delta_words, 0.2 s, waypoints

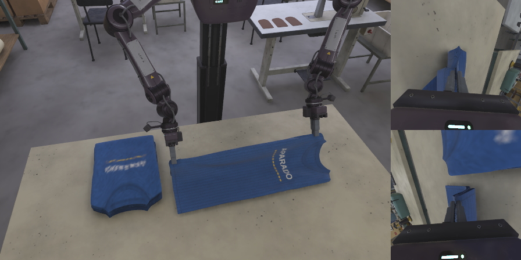R -93 866 640, 10 79 -60, -14 61 78, 3. L 516 864 783, 11 79 -60, 15 -61 -78, 5. Base. Camera 1000, -1 73 68, 100 1 0

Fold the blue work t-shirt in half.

R left 1 down 13 away 10 tipaway 0 close 1 L left 1 down 13 away 10 tipaway 0 close 1 B500500500
